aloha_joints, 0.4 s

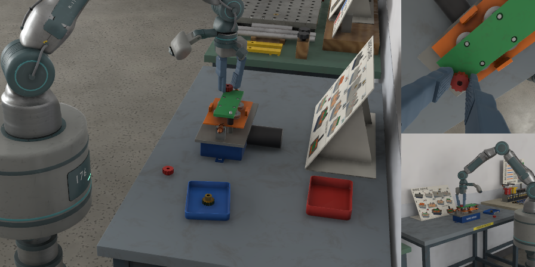R joints -37 33 97 0 50 -90, 482 340 145, -1 0 -100, -80 -59 0, 26. Torso joints 208. Base. Camera 867 -1450 941, -22 86 -46, 97 25 2
[-0.645, 0.568, 1.701, 0.007, 0.875, -1.567, 0.29, 0.208, 0.000, 0.000, 0.000]

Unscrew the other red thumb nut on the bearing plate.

[-0.631, 0.577, 1.683, -0.007, 0.877, -2.556, 0.01, 0.208, 0.000, 0.000, 0.000]
